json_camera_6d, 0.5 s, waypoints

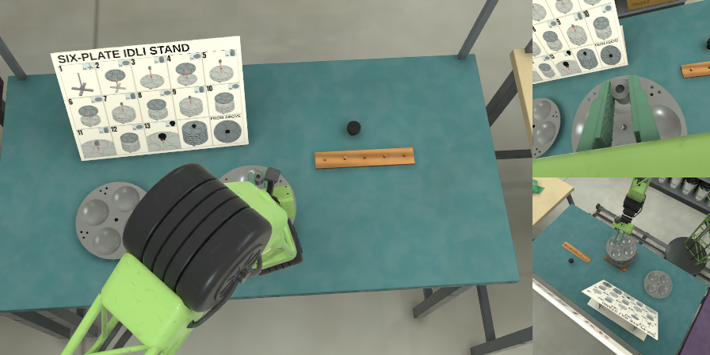R -18 -6 1349, -13 -54 83, 99 -15 6, 18. Base. Camera 1497, 1 -36 -93
{"arm": {"position": [-0.018, -0.006, 1.349], "rotation": [-0.090, -0.830, -0.550, 0.987, -0.147, 0.060], "gripper": 0.018}, "base": [0.000, 0.000, 0.000]}

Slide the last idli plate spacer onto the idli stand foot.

{"arm": {"position": [-0.031, 0.031, 1.355], "rotation": [-0.025, -0.840, -0.542, 0.998, -0.051, 0.033], "gripper": 0.010}, "base": [0.000, 0.000, 0.000]}
